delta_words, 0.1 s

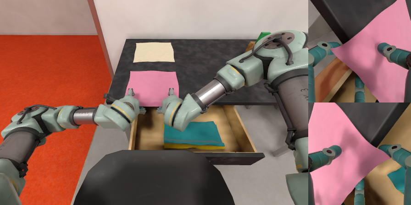R 74 474 409, 1 65 76, -1 76 -65, 67, tips 0 -41 146, 36 21 147, -36 21 147. L -100 475 409, 0 64 76, 0 -76 64, 67, tips 0 41 147, 37 -21 147, -37 -21 146. Base. Head 0 49. Camera 1263, 0 75 66, 100 0 0

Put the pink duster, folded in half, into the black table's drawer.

R right 4 up 4 near 4 tipaway 0 close 8t500504500i495498500m504498500 L left 4 up 4 near 3 tipaway 0 close 8t500495500i495502500m504502500 B500500500
